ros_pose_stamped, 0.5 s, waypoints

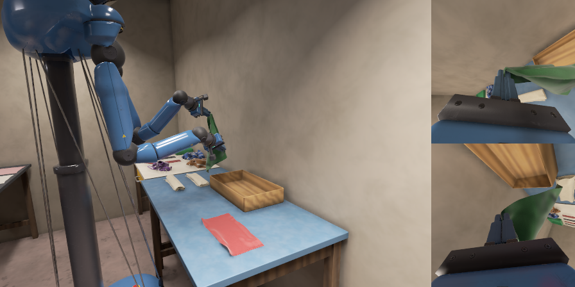R 581 -51 299, 72 54 -44, -69 52 -50, 6. L 559 91 475, 79 46 -41, -19 -45 -87, 2. Base. Camera 92 -1197 541, 36 92 -17, 93 -37 -4
right_pose: {position: {x: 0.5807, y: -0.0507, z: 0.2995}, orientation: {x: -0.491, y: 0.691, z: 0.012, w: 0.531}}
right_gripper: {position: 0.0058}
left_pose: {position: {x: 0.5590, y: 0.0911, z: 0.4749}, orientation: {x: -0.782, y: 0.304, z: -0.341, w: 0.425}}
left_gripper: {position: 0.0022}
base: {forward: 0.0000, left: 0.0000, turn_left: 0.000}

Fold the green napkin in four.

right_pose: {position: {x: 0.5632, y: -0.0784, z: 0.3175}, orientation: {x: -0.536, y: 0.690, z: -0.067, w: 0.481}}
right_gripper: {position: 0.0010}
left_pose: {position: {x: 0.5454, y: 0.0990, z: 0.4560}, orientation: {x: -0.754, y: 0.388, z: -0.341, w: 0.406}}
left_gripper: {position: 0.0038}
base: {forward: 0.0000, left: -0.0005, turn_left: 0.000}
